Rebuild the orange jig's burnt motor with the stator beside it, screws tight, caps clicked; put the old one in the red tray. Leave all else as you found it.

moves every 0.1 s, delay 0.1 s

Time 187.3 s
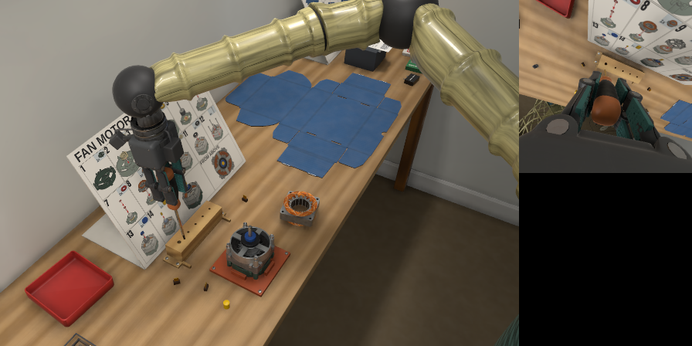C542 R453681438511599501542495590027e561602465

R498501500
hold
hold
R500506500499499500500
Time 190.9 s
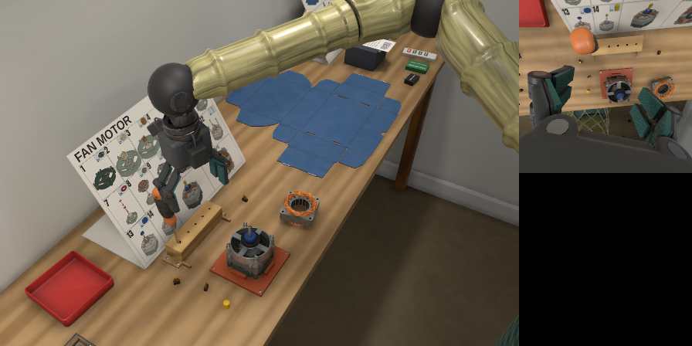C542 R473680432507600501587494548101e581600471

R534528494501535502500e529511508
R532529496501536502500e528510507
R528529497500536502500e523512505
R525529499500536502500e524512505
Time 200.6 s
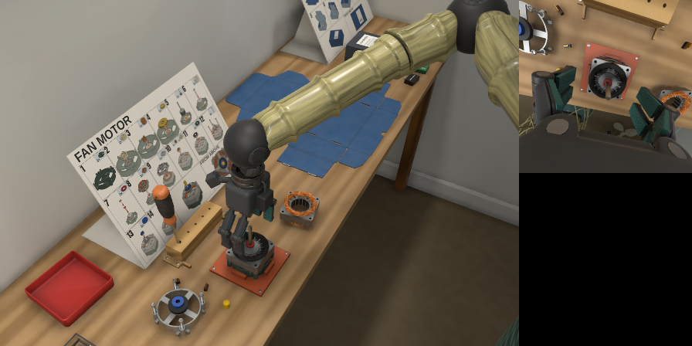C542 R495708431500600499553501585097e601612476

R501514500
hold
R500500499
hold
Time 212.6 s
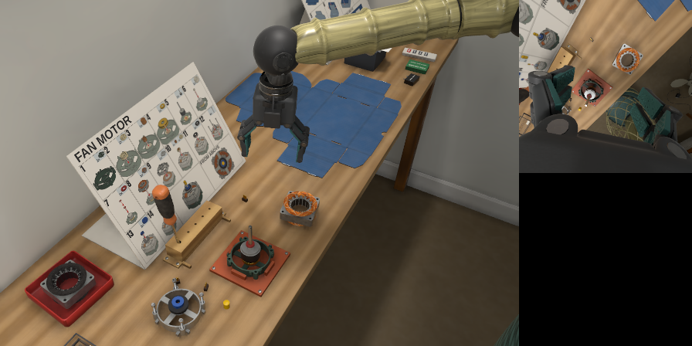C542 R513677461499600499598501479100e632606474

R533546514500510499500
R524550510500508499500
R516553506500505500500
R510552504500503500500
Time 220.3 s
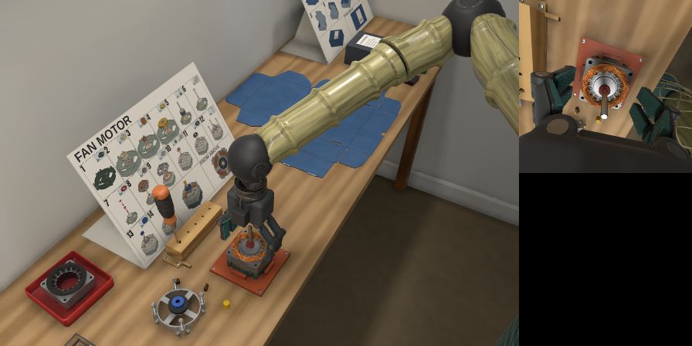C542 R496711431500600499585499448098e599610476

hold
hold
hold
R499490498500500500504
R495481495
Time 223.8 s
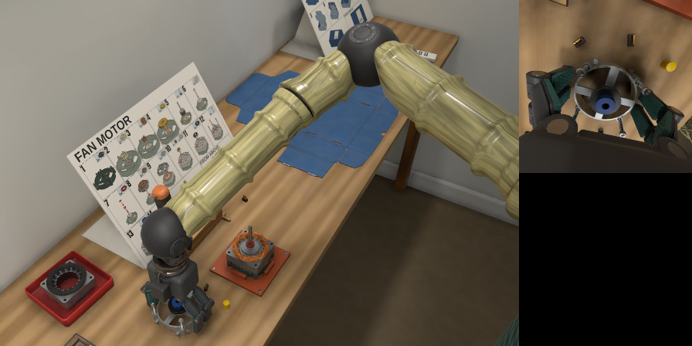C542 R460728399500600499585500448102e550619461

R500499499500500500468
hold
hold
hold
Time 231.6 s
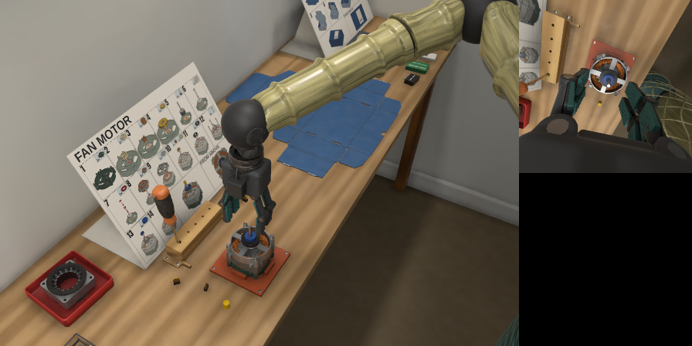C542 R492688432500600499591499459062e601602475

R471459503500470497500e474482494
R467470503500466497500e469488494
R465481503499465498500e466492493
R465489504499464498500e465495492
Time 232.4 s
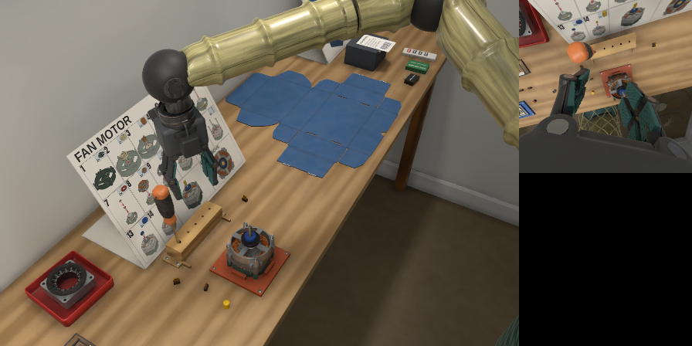C542 R464671436509600500582493557062e573595468

R467495503498465498500e468502489
R469496503498467498500e470503489
R477503502498476499500
R487511501499486499500
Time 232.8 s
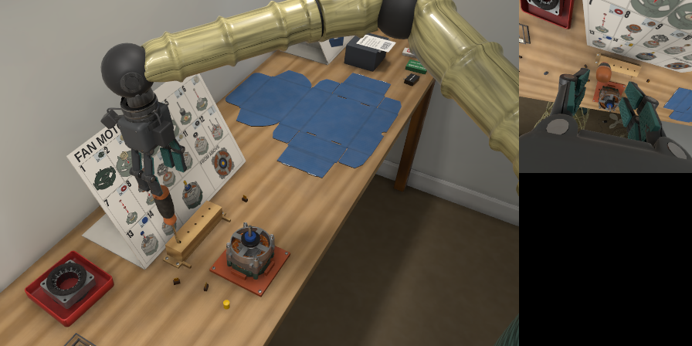C542 R451670437512599501547494588062e561597464

R495509501500493500500
hold
hold
hold
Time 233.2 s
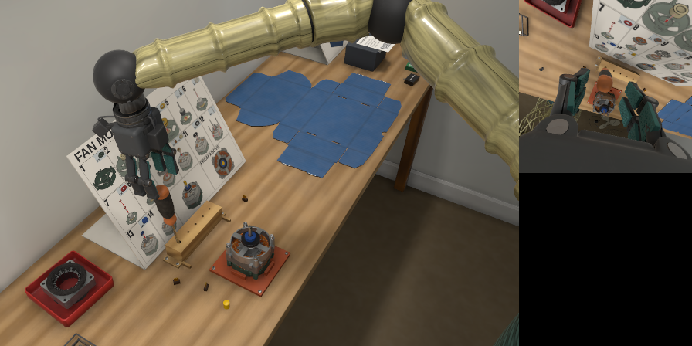C542 R450673437512599501542494591062e559598463

hold
hold
R500500500
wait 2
R501510499
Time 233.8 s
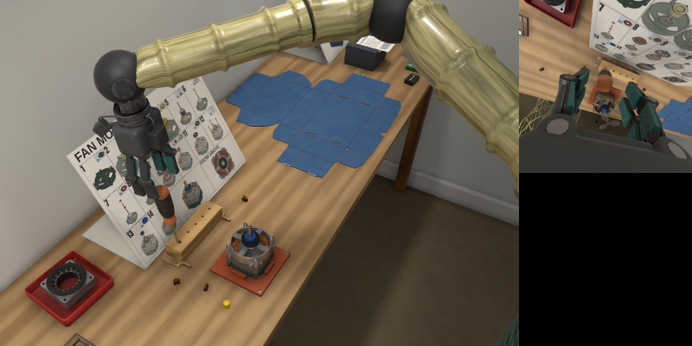C542 R450673438512599501542494591062e559598463

R503521499500500499484
R503527500e499514502
R503527500
R503524499
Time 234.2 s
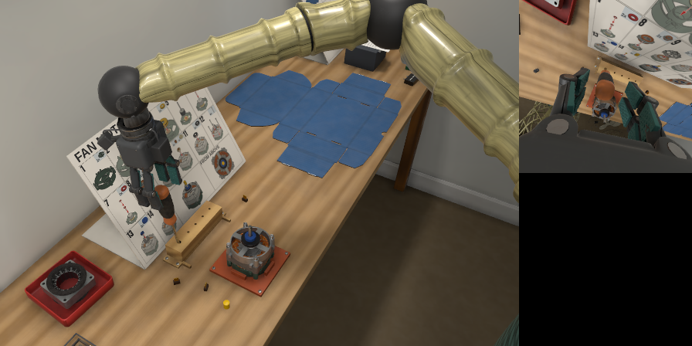C542 R451683438513599501542493591062e558603464

R502517499
R501509499
hold
hold
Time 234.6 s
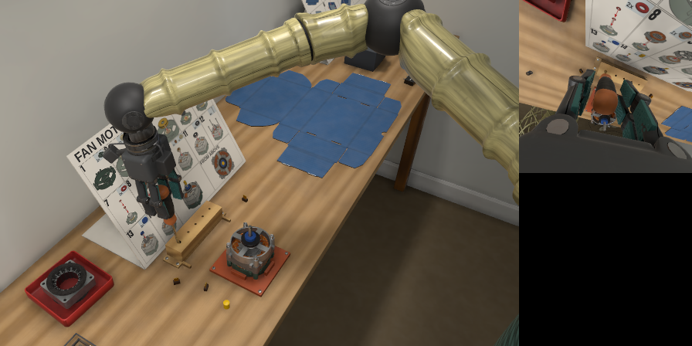C542 R452688438513599501542493591046e558604464

R500499499500500500460
R500499499500500500460
R500500499500500500466
hold
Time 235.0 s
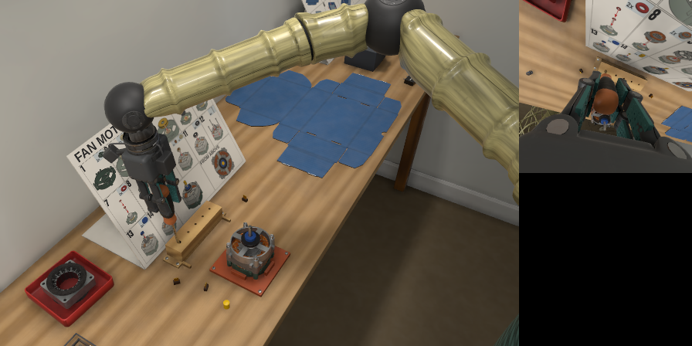C542 R452688437513599501542493591027e558604464

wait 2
R499490500
R498479500e502494500
R497468499500500503500e508491502
R497465498499500506500
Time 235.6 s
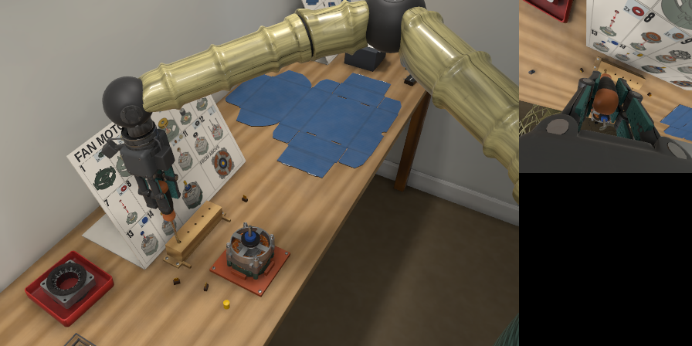C542 R451682438512599501542494591027e560602464

R497465499499500508500
R499471500499500508500
R500483500499500505500
hold
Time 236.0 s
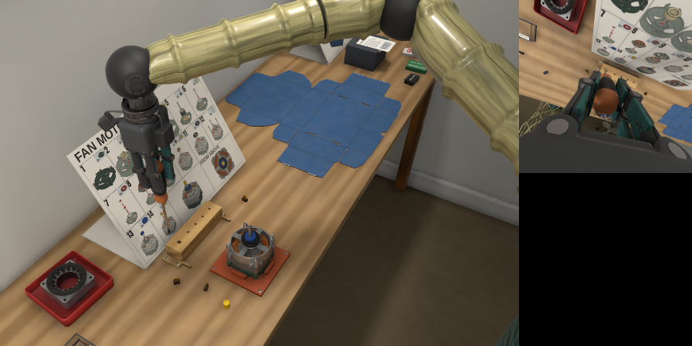C542 R450669437501600500542499591027e566597466

hold
hold
hold
R508498497500502501500e507501503
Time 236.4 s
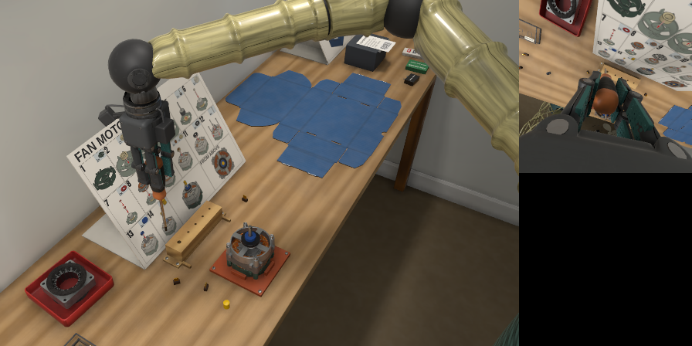C542 R450669437501600500542500591027e566597466

R517497495500504501500e516501506
R530496492500506500500e524499508
R539495489500508499500e531496509
R545494488500509499500e537497510
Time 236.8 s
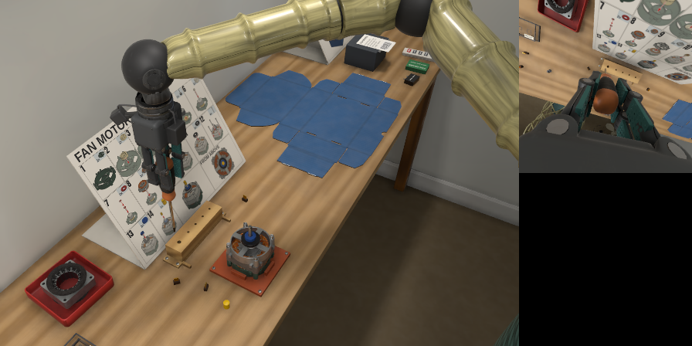C542 R460668435500600500549500587027e576596469

R547494487500509499500e537499509
R546494488500509499500e537500508
R541496489500509499500
R527504492500506499500
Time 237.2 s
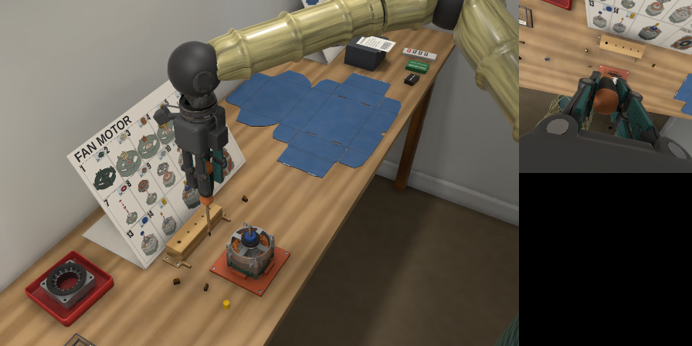C542 R479665430500600501560500580027e593596473

R512510496
R503509498500501499500
hold
hold
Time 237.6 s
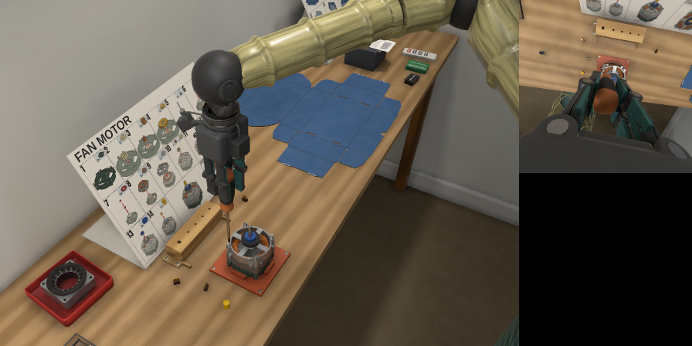C542 R484669428501600501563499577027e594597473

hold
hold
hold
hold
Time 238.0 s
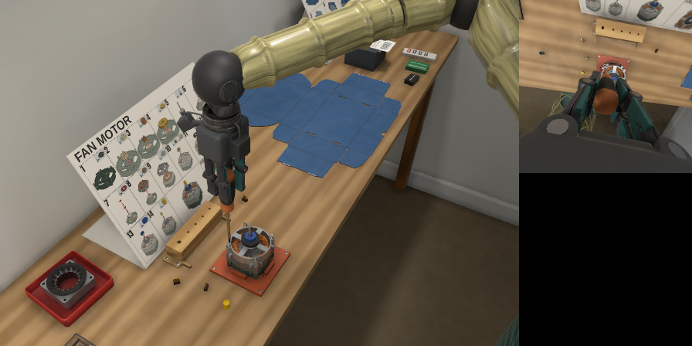C542 R485668428501600501563499577027e595597473

R499499499
R499499499
hold
hold
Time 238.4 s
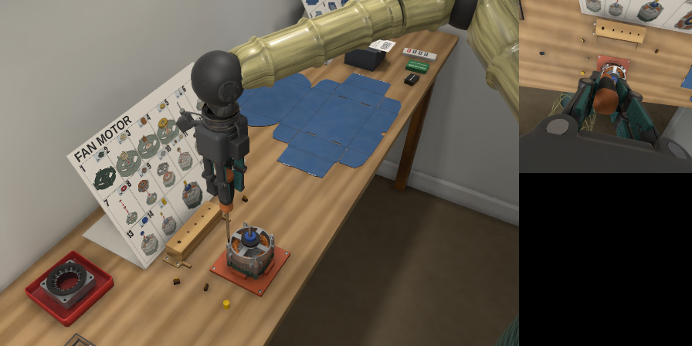C542 R484668428501600501563499577027e594596473

R500501500
R500503500
R500505499
R500505499500503501500
R500504499500521500500e501503501
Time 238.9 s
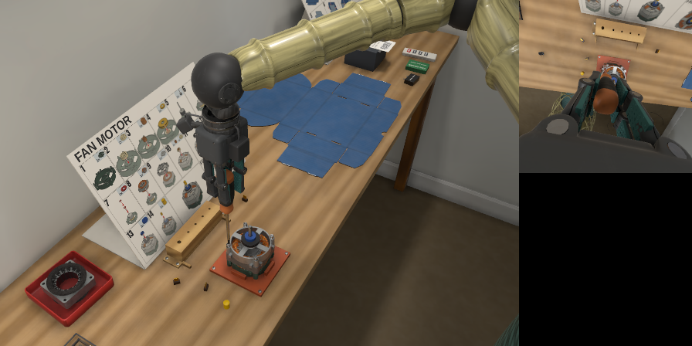C542 R484670428501600501564499577027e594597473

R500503500500540500500e500501500
R499503500499549500500
R499503500499552500500e501497500
R500503499500552500500
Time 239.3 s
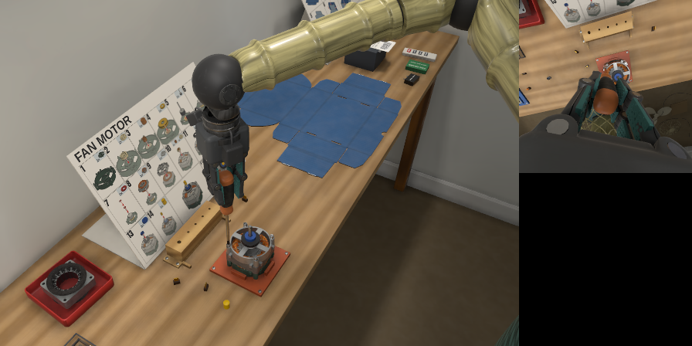C542 R484670428501600500596499529027e594596473

R500503499500551500500e500499500
R500503500500551500500
R500503500499551500500e500497499
R500503500499551500500e500497499
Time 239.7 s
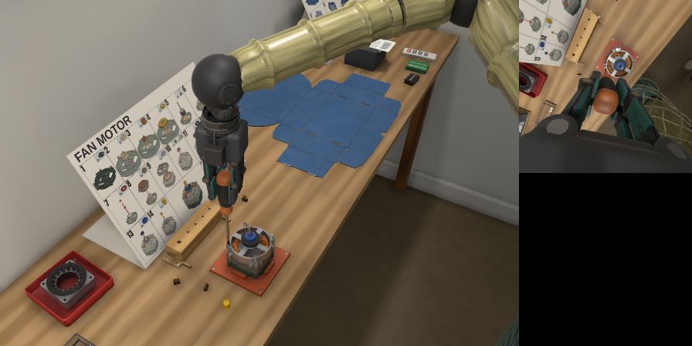C542 R484670428500600500589499454027e594594473

R500503499500551500500e501499500
R500503499500551500500
R500503500499551500500e500497499
R500503500499551500500
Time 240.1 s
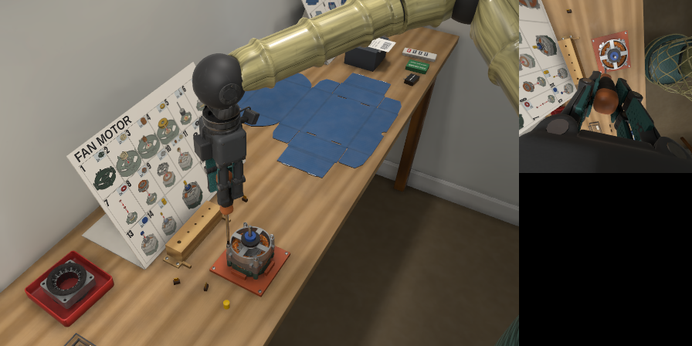C542 R484670428500600500532500405027e594592472

R500503500499551500500e500497499
R500503499500551500500e500499500
R500503499500551500500
R500503499499551500500e500496499
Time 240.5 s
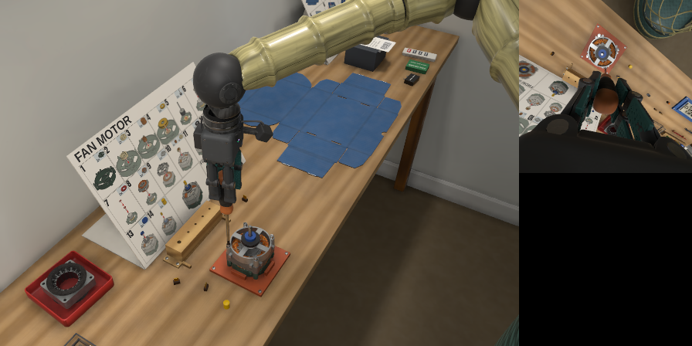C542 R484670429500600500458500409027e594590472

R500503499499552500500
R500503499499552500500e500497499
R500503499499552500500
R500503499499551500500e500497499
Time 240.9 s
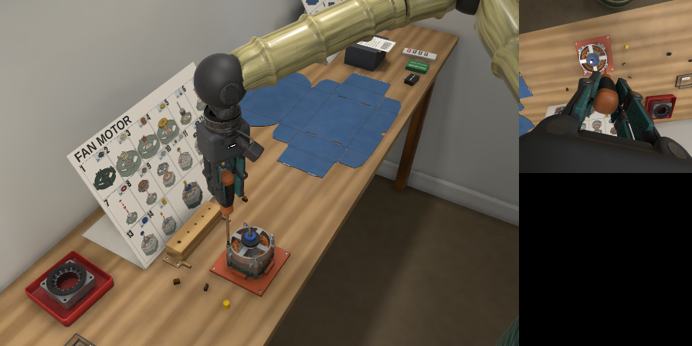C542 R484670429500600500407500464027e594588471

R500503499500551500500
R500502499500547500500e499497499
R500497499499530500500
R500492500499508500500
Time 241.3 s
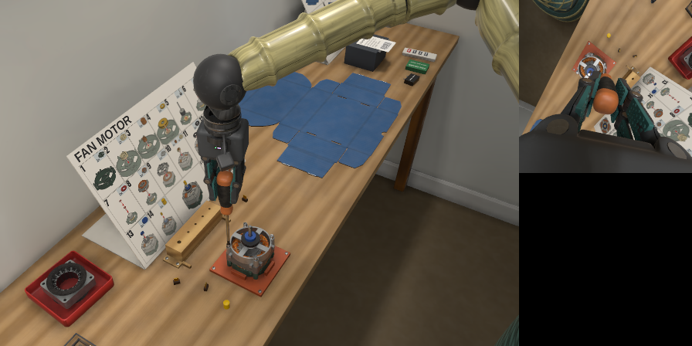C542 R484670428500600501406500533027e594586471

R500492500500485500500
R500496499500467500500e503504502
R500499499500456500500e503508503
R500500500500451500500
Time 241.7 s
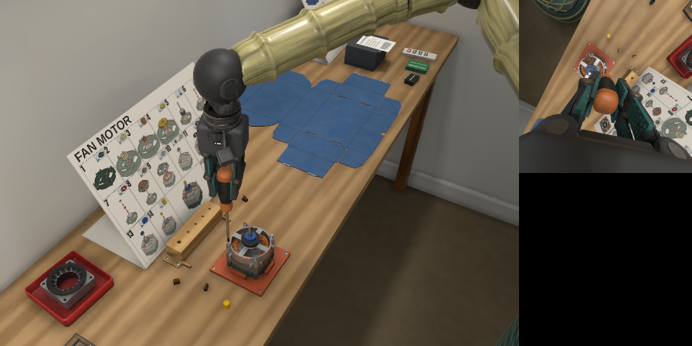C542 R484668428500600500400500504027e595587471

R499500500500450500500e500506502
R499499499500449501500
R500500499501448500500e501506502
R500500499501448500500
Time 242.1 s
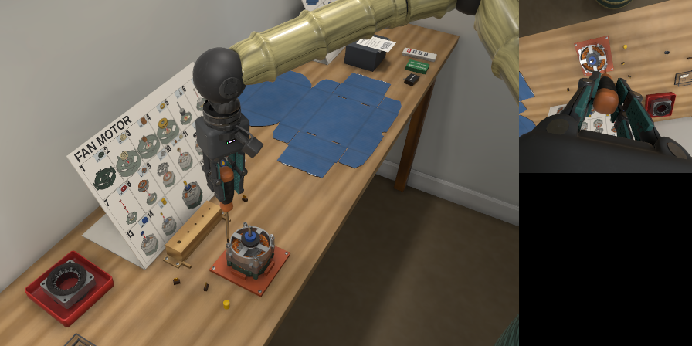C542 R484668429499600499426499433027e595589472

R500500499500449500500e499506501
R499499499500448500500
R500500499500448500500e499506501
R500499499500449500500
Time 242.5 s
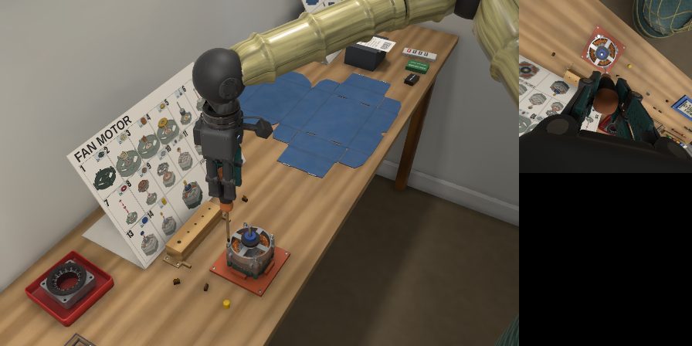C542 R484668429500600499494499400027e595591472

R500500499500448500500e501507502
R500499499500448500500
R500500499500449500500e499505501
R500500499500449501500
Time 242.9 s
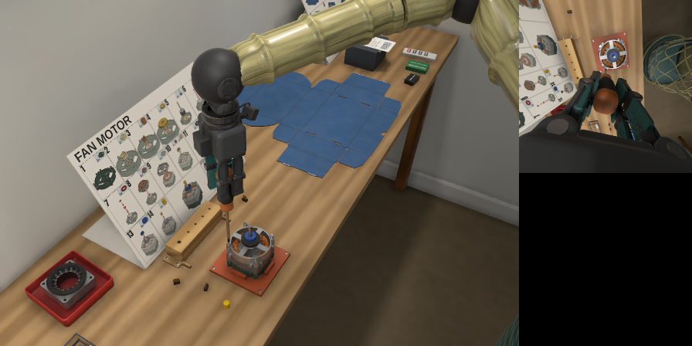C542 R484668428501600499566499425027e594594473

R500500499500448501500e500506501
R500499499501448501500
R500499499501449500500e499505501
R500500499500449500500
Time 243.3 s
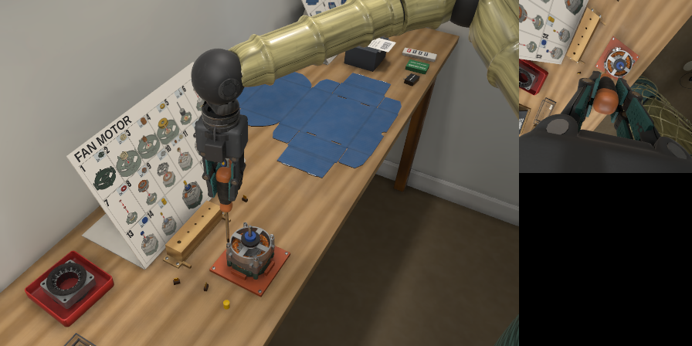C542 R484668428500600500600500493027e594596473

R500500500500448500500e501505501
R500499500500449500500
R501499499500448500500e501505501
R500499499500448500500
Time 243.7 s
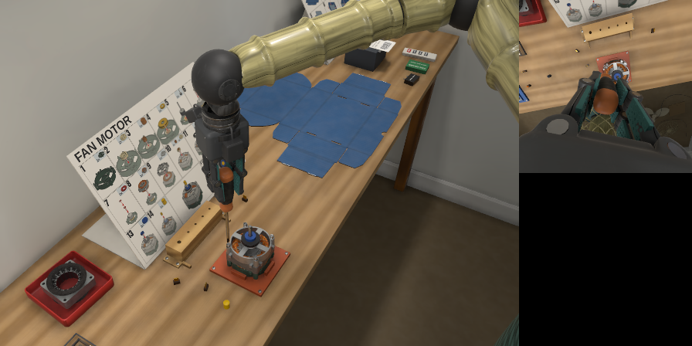C542 R484668428501600500576500565027e595597473

R500500499500452500500e501504501
R500500499500470500500
hold
R500499500
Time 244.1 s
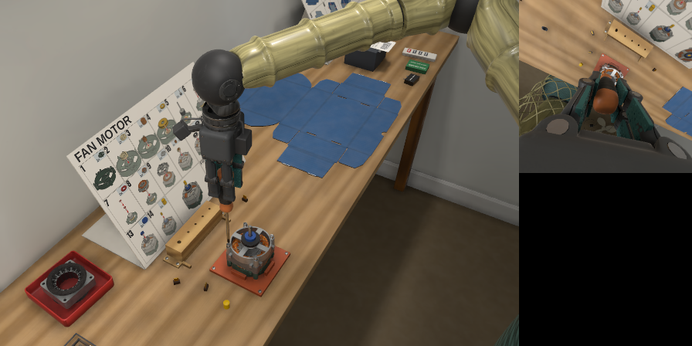C542 R484668428501600500530500596027e595598474

hold
R500499499500499500500
hold
R500501499
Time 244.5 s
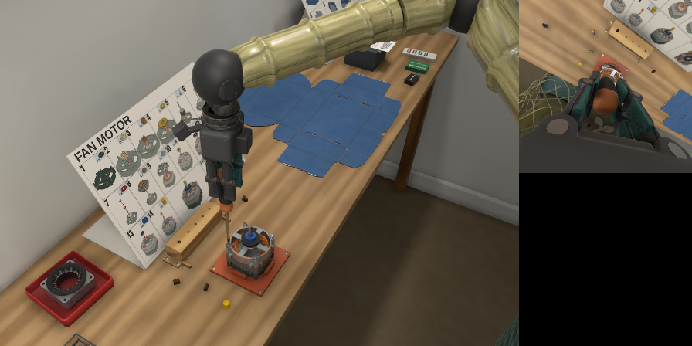C542 R484668428501600500529500596027e595598474

R499503499501500500500
R499505499
R500506499
R500505500500512501500
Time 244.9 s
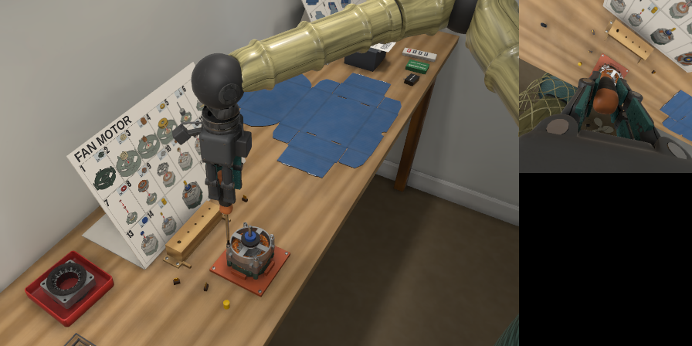C542 R484670428501600501529499596027e594599473

R500503500500532501500e500501500
R499503500500545500500
R499503500500550500500e500499500
R500503499500551500500
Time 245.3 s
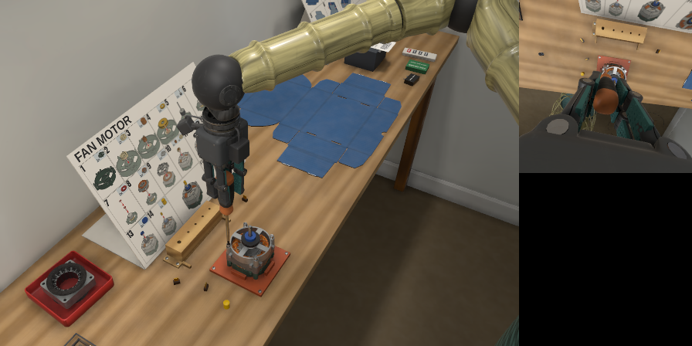C542 R484670428501600501577499564027e594598473

R500503499500551501500e501499500
R500503500500551501500
R499503500499551500500e500499500
R499503500499550500500
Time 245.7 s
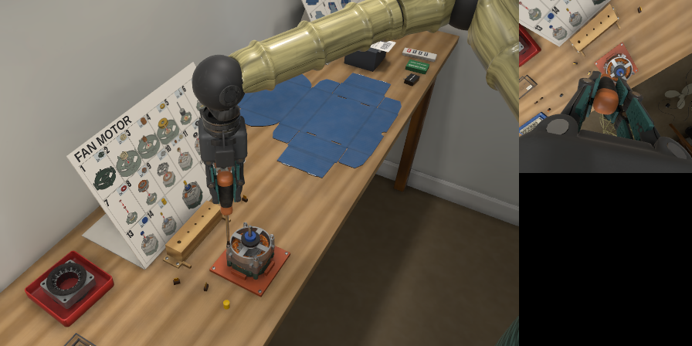C542 R484670428501600500600499493027e594596473

R500503500500550500500e501498500
R500503500500551501500
R500503500500552501500e502499500
R499503500500551500500
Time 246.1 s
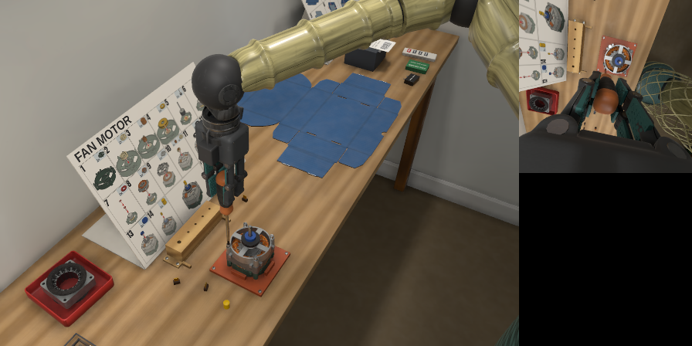C542 R484670428500600500568500426027e594595473

R499503500500551500500e501498500
R500503500500551501500
R500503500500551501500e502498500
R500503500500551501500
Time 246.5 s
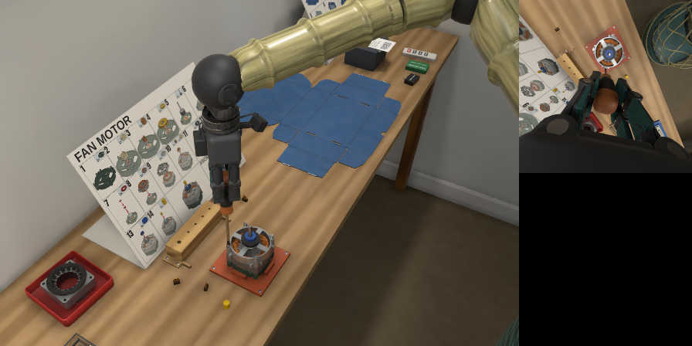C542 R484670428500600500499500400027e594593472

R500503500500551500500e502497500
R500503500500551500500
R500503500500551500500e499497499
R500503499500550500500
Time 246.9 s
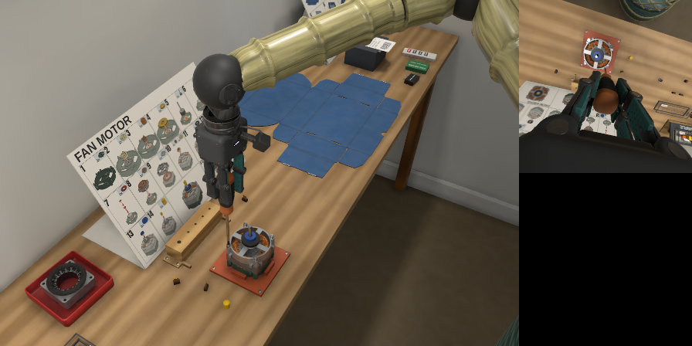C542 R484670428500600500430500428027e594591472

R500503499500550501500e500497499
R500503499500551501500
R500503500499551501500e500498499
R500503500499551500500
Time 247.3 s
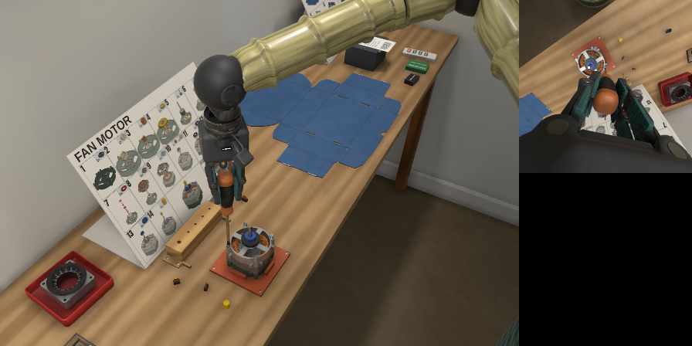C542 R484670428500600500400500496027e594589471

R500502500500545500500e499497499
R500496499500525500500
R500492499500503500500
R500492500500481500500
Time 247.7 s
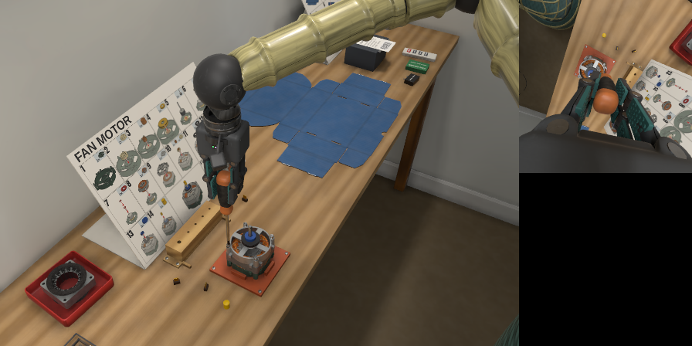C542 R484669428500600500406500534027e594587471

R500497500500465500500e503504502
R499499500500455500500
R499500500500450500500e500507502
R500500499500449500500
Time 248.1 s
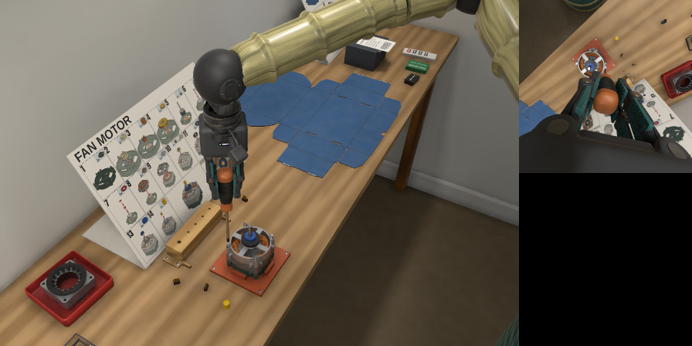C542 R484668429499600500404499472027e595589472

R500500499501449500500e501507502
R500499499501449500500
R499500499500448500500e499506501
R499500499500448500500
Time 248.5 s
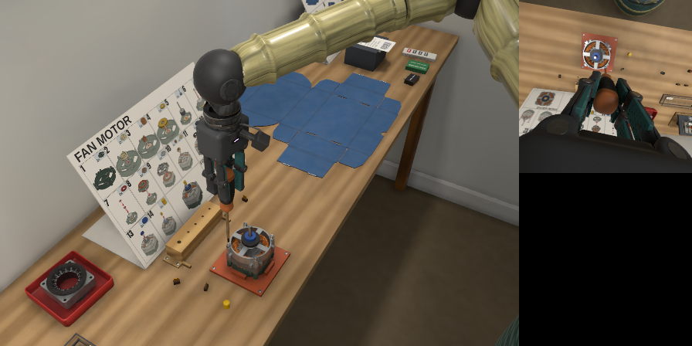C542 R484668428499600500452499412027e595591472

R500500499500449500500e499506501
R500499499501448500500
R500500500501448500500e499506501
R500499499500449500500
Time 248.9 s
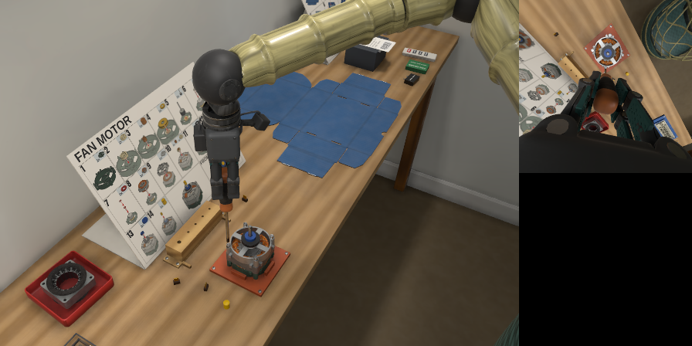C542 R484668428500600500528500404027e595593473

R500500499500449500500e500505501
R500499499501449500500
R500500499501448500500e500505501
R500499499500448500500
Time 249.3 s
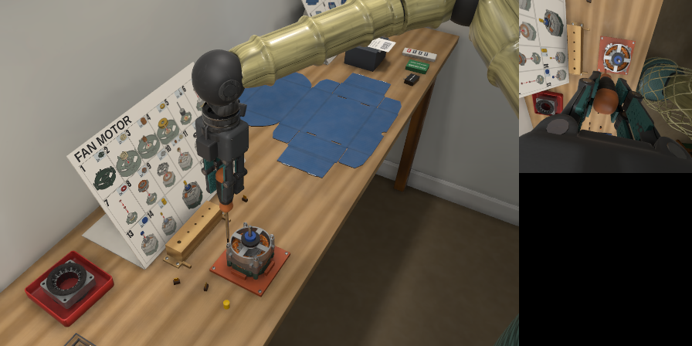C542 R484668428500600500587500451027e595595473

R500500499500449499500e499506501
R500500499500449500500
R500500499500448500500e500505501
R500499499501448500500
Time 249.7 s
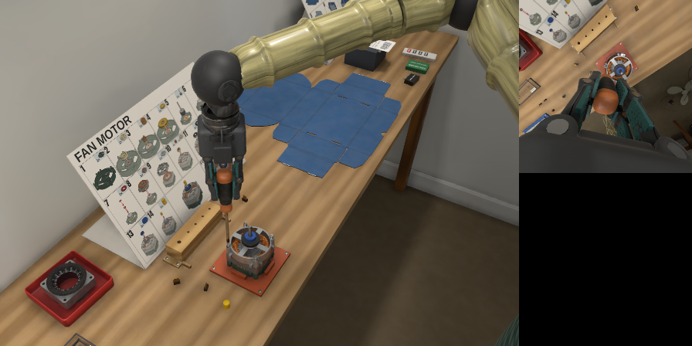C542 R484668428500600500596500526027e594597473

R500500499501448500500e500505501
R500500499500449500500
R501499500500449500500e500504500
R501499500500454500500
